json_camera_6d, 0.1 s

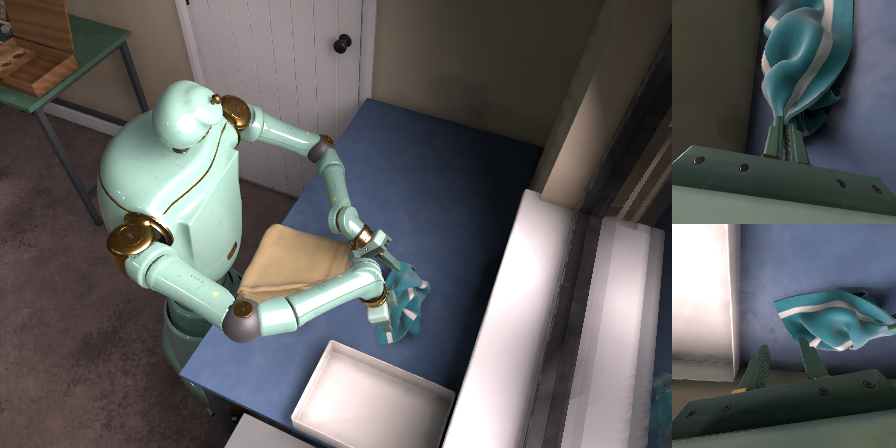R 130 246 1363, 31 59 74, -4 -77 63, 40. L 173 125 1536, 73 65 21, -52 33 79, 6. Base. Camera 1338, 0 -63 -77
{"right": {"position": [0.130, 0.246, 1.363], "rotation": [-0.951, 0.223, 0.216, -0.038, -0.775, 0.631], "gripper": 0.040}, "left": {"position": [0.173, 0.125, 1.536], "rotation": [-0.449, 0.684, -0.575, -0.517, 0.327, 0.791], "gripper": 0.006}, "base": [0.000, 0.000, 0.000]}

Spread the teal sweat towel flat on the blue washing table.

{"right": {"position": [0.132, 0.251, 1.376], "rotation": [-0.953, 0.217, 0.209, -0.038, -0.775, 0.631], "gripper": 0.040}, "left": {"position": [0.173, 0.125, 1.536], "rotation": [-0.448, 0.683, -0.576, -0.518, 0.327, 0.790], "gripper": 0.004}, "base": [0.000, 0.000, 0.000]}
